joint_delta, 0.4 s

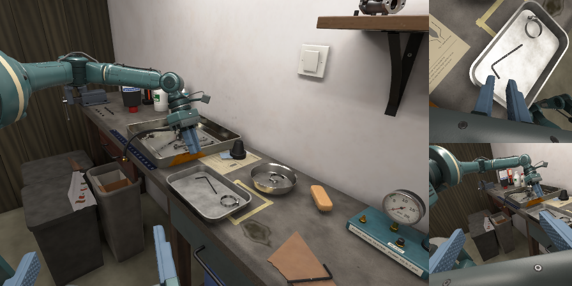R joints 31 28 -20 104 -58 83 -59, 385 -59 235, -31 95 -7, 95 31 2, 110. L joints 10 87 -15 97 104 -63 160, 443 447 105, 34 -33 -88, -42 -89 16, 18. Torso joints 457. Camera 497 -241 445, 1 91 -42, 100 0 3

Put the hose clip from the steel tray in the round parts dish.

L575311573529288351548500
